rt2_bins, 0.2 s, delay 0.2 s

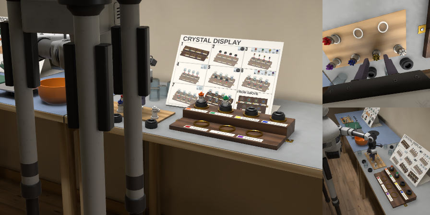R 611 -9 864, 0 0 -100, -27 -96 0, 42. Base. Camera -992 -512 1355, 93 24 -29, 25 -97 0

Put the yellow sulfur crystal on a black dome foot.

0 128 128 124 128 128 128 159 128 128 128
